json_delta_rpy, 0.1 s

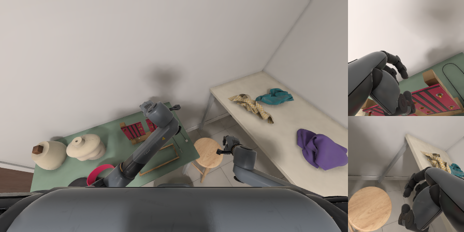R 356 -295 908, -1 0 -100, 95 -31 -1, 5, tips 17 31 107, 25 61 109, 6 44 75, -13 40 67. L 481 115 1061, 14 8 -99, -79 -59 -16, 14, tips 17 -25 108, 26 -67 109, 6 -44 74, -13 -40 66. Head 0 56. Camera 121 0 1575, 56 0 -83, 0 -100 0

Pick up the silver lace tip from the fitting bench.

{"left": {"position": {"x": -2.1, "y": -0.9, "z": 6.9}, "rotation": {"roll": 1.5, "pitch": 0.5, "yaw": -3.3}, "grip": 0.14}}
